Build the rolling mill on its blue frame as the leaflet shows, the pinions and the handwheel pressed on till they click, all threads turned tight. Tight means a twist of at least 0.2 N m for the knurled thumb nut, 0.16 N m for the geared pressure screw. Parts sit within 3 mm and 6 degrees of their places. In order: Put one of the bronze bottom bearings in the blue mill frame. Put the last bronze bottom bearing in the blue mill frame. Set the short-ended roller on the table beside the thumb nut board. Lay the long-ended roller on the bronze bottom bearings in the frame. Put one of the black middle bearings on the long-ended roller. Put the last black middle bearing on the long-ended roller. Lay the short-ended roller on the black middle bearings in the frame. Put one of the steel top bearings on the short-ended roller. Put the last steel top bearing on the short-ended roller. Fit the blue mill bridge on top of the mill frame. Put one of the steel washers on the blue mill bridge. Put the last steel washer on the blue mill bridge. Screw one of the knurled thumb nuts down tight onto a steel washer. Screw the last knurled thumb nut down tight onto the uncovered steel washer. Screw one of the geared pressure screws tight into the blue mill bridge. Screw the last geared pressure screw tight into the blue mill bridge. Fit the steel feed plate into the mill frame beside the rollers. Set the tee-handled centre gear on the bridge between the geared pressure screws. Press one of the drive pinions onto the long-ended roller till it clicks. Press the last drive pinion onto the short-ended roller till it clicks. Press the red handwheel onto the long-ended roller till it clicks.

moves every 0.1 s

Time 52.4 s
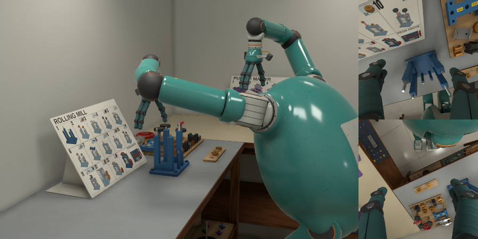C512 R577554692500600501434500425126t500425646i512574647m488574647e626512745 L473588669499600501566500575126t500575645i512426647m488426647e479542595

hold
L500496500
L500490500
L500485500
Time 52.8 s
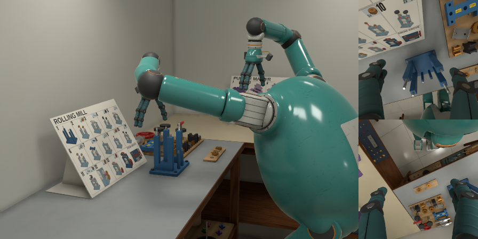C512 R577554692500600501434500425126t500425646i512574647m488574647e626512745 L473585669499600501566500575126t500575645i512426647m488426647e479541595

L500482500
L500483500
L500486500
L500492500
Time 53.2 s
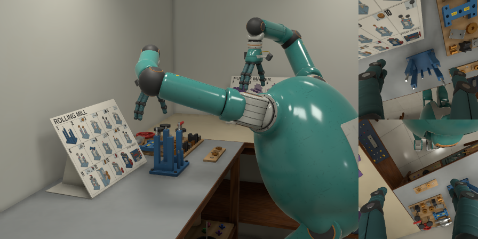C512 R577554692500600501434500425126t500425646i512574647m488574647e626512745 L473578669499600501566500575126t500575645i512426647m488426647e480539596

hold
L500499500
hold
hold
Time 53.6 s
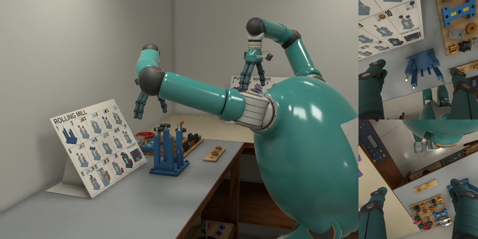C512 R577554692500600501434500425126t500425646i512574647m488574647e626512745 L473578669499600501566500575126t500575645i512426647m488426647e480538596

B500499504
B502498513
B504495525
B505493538
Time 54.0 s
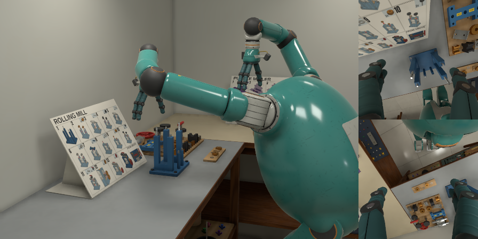C512 R575554691500600501437500423126t500425646i512574647m488574647e621512747 L471578664499600501563500577126t500575645i512426647m488426647e481538592

B507491549
B509489559
B510488566
B510487571
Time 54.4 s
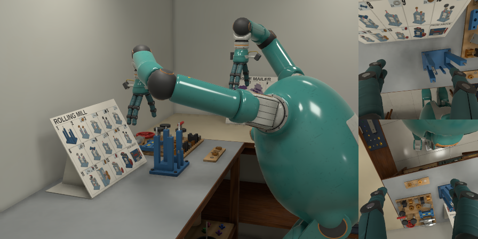C512 R562554690500600500454500411126t500425646i512574647m488574647e600512753 L466578642499600500547500589126t500575645i512426647m488426647e489538576

B510487575
L500500500 B511487576
B511487574
B510487569
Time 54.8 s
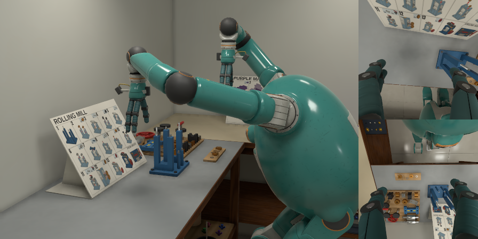C512 R548554684500600500475500403126t500425646i512574647m488574647e571512754 L465578616499600500525500597126t500575645i512426647m488426647e503538557

B509489563
B508490555
B506492546
B505494535
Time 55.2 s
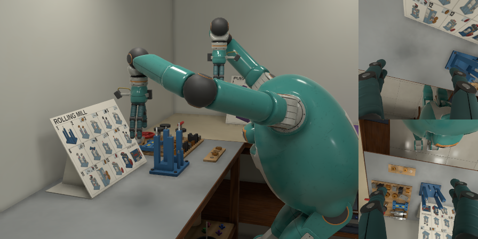C512 R539555678500600500491500400126t500425646i512574647m488574647e549512751 L469578598499600500509500600126t500575645i512426647m488426647e516538545

B503496522
B501498509
hold
hold
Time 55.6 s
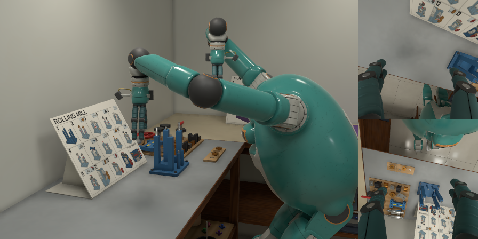C512 R538554677499600500493500400126t500425646i512574647m488574647e544512749 L470578595499600500507500600126t500575645i512426647m488426647e519538542

hold
hold
hold
R499500500
R496501500499500501500
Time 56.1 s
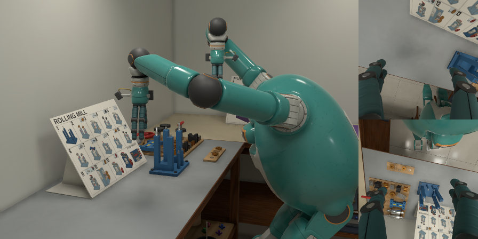C512 R538555677499600500493500400126t500425646i512574647m488574647e544512749 L469578595499600500507500600126t500575645i512426647m488426647e519538542

R492503500499500503500
R489503500499501504500
R487504500498501504500
R483505500498501505500
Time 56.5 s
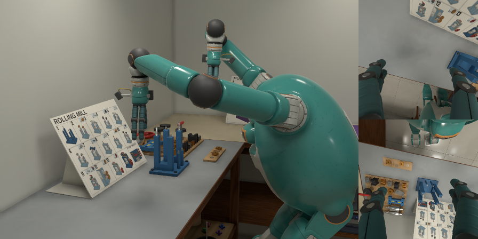C512 R532556677494600498492497400126t500425646i512574647m488574647e544513750 L469578595499600500507500600126t500575645i512426647m488426647e519538542

R480506501498501507500
R477506502497501508500
R475506503497500509500
R472506503497500510500
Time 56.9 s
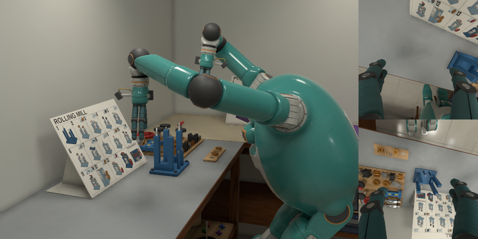C512 R521559678481598494492492401126t500425646i512574647m488574647e543517753 L469578595499600500507500600126t500575645i512426647m488426647e519538542

R469506504497501511500
R467506506498501512500
R465506507499500513500
R464505509499500514500
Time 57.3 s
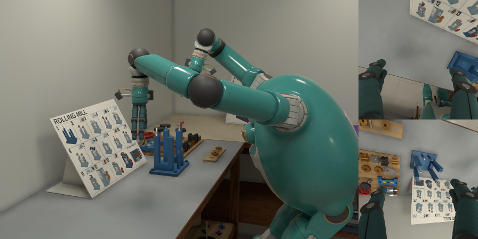C512 R506561680464593491493488401126t500425646i512574647m488574647e543521756 L469578595499600500507500600126t500575645i512426647m488426647e519538542

R462505511499500515500
R462504513500500516500
R461502515501500518500
R462501516502499518500
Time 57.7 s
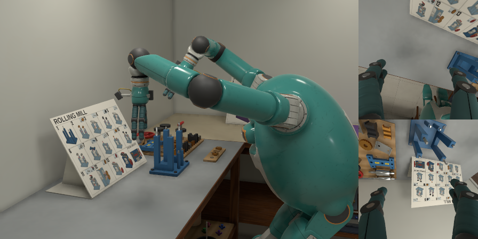C512 R488562686442581491497487401126t500425646i512574647m488574647e544526760 L469578595499600500507500600126t500575645i512426647m488426647e519538542

R463501518503499518500
R464499520505498519500
R465497522507497520500e506517513
R468496523508497520500e507516512
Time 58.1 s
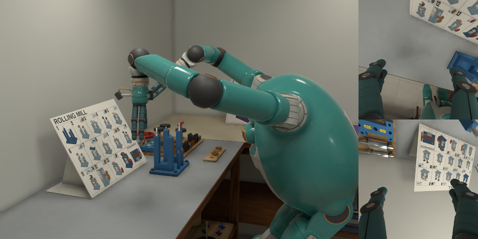C512 R472561695422563495503495400126t500425646i512574647m488574647e546532765 L469578595499600500507500600126t500575645i512426647m488426647e519538542

R471495523509497520500e508515511
R475494522511497520500e509514512
R478493522513496520500e510513511
R482492521515495520500e511514511
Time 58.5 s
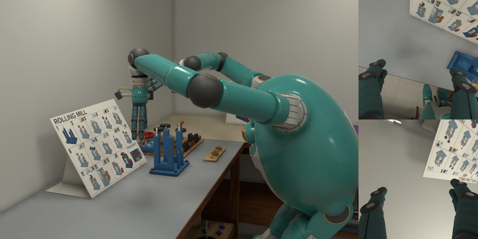C512 R461558704409541498507512401126t500425646i512574647m488574647e550538770 L469578595499600500507500600126t500575645i512426647m488426647e519538542

R486493519517494519500
R489491512517492519500
R491491499514486518500
R494491487511480515500
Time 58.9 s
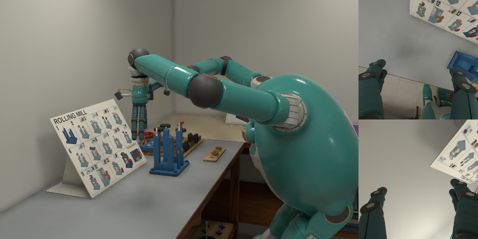C512 R456554707402512488516540410126t500425646i512574647m488574647e555543775 L469578595499600500507500600126t500575645i512426647m488426647e519538542

R499494481510478512500
R505499478510477510500
R510504479511477508500
R514509481513477506500e512499504
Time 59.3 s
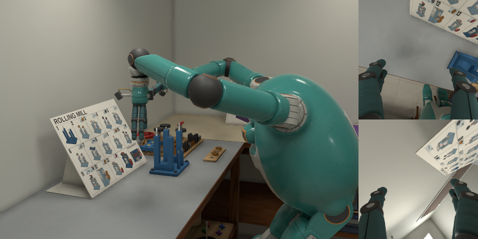C512 R459553697410504456538557427126t500425646i512574647m488574647e560545777 L469578595499600500507500600126t500575645i512426647m488426647e519538542

R517509480515476506500e510498503
R517503478517475509500e505500502
R517498477520475512500
R517499479523476513500
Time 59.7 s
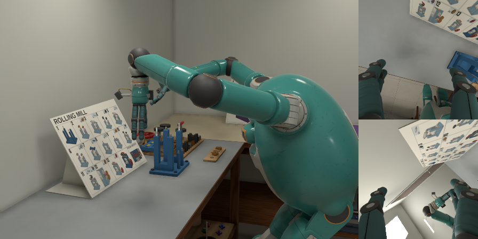C512 R467555687431509428548580464126t500425646i512574647m488574647e563545778 L469578595499600500507500600126t500575645i512426647m488426647e519538542

R516504484525477513500e495499498
R515510492526479512500e496501499
R512517501527482509500e496499498
R510519507528484507500e496498498
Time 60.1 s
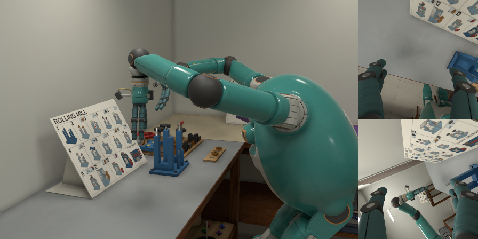C512 R473561685451531418537592512126t500425646i512574647m488574647e561544777 L469578595499600500507500600126t500575645i512426647m488426647e519538542

R507522514528487506500e496499498
R503523521528489505500e496498498
R501523528528491503500e496498498
R499520532527493502500e496498498
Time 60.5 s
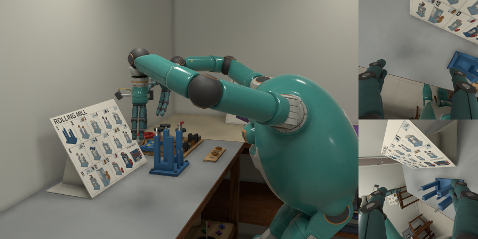C512 R474571695460560431526580555126t500425646i512574647m488574647e559543777 L469578595499600500507500600126t500575645i512426647m488426647e519538542

R498518536527496501500e496498498
R497516539526498499500
R497512541524499498500
R497508541522500498500
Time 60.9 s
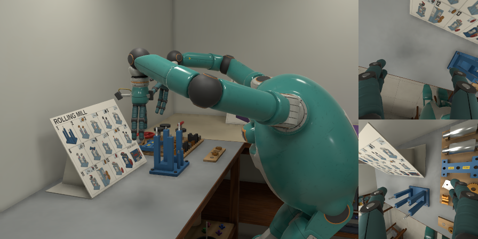C512 R473578713463582457524553581126t500425646i512574647m488574647e558542776 L469578595499600500507500600126t500575645i512426647m488426647e519538542

R498505540521501498500
R499503539520502498500
R500500538518503497500e497501499
R500498535516504497500
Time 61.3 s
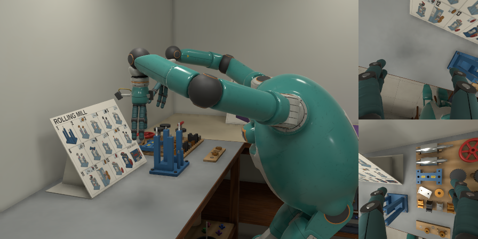C512 R473579731465592483528528592126t500425646i512574647m488574647e557541775 L469578595499600500507500600126t500575645i512426647m488426647e519538542

R501498532515504497500
R502496528513504497500
R502495525511504498500
R503496521510503498500
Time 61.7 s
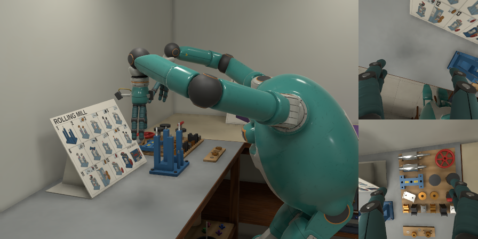C512 R473577744467594502535510593126t500425646i512574647m488574647e557541775 L469578595499600500507500600126t500575645i512426647m488426647e519538542

R503496518508503498500
R502496514506503498500
R502497510505502499500
R501499506503501499500
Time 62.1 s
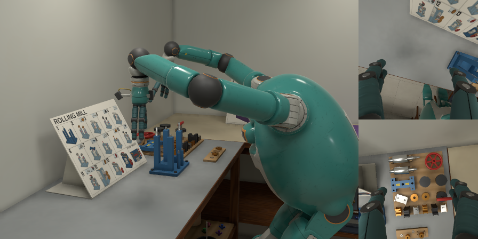C512 R474576749470595512538501593126t500425646i512574647m488574647e556540774 L469578595499600500507500600126t500575645i512426647m488426647e519538542

hold
R500500501
hold
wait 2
R502503496501497499500t500507500i500493500m500493500
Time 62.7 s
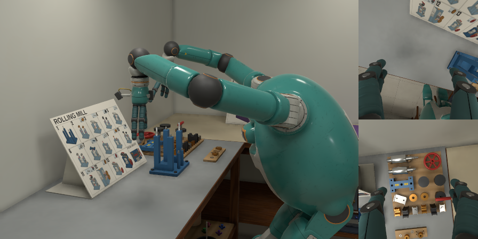C512 R474576750470595512538500592126t500425646i512574647m488574647e556540774 L469578595499600500507500600126t500575645i512426647m488426647e519538542

R503506493502493498500t500512500i500488500m500488500
R504509491502491497500t500511500i500489500m500489500
R505510490502490497500t500509499i500490499m500490499
R507512488502487496500t500507500i500489500m500489500
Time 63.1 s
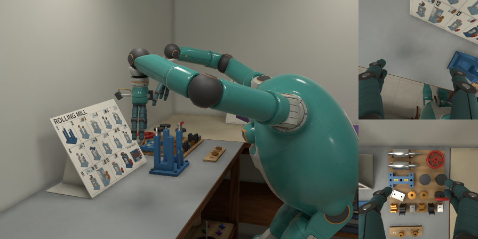C512 R476579746472595512526496596107t500437646i512561647m488561647e556541774 L469578595499600500507500600126t500575645i512426647m488426647e519538542

R508514485502485495500t500506500i500489500m500489500
R508516483503483495500t500506500i500488500m500488500
R508516483503482495500t500506500i500489500m500489500
R509516484502482495500t500507500i500489500m500489500
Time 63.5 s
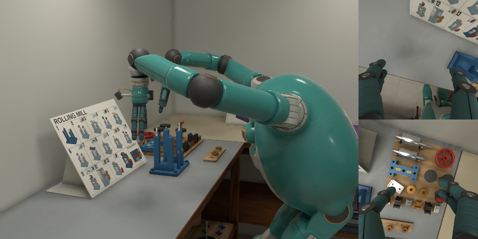C512 R480586739476597510501490600086t500445646i512547647m488547647e555542774 L469578595499600500507500600126t500575645i512426647m488426647e519538542

R509517483502482495500t500508500i500488500m500488500
R509517482502482495500t500509500i500488500m500488500
R509516482502482495500t500509500i500495500m500495500
R509516483502482495500t500509500i500495500m500495500
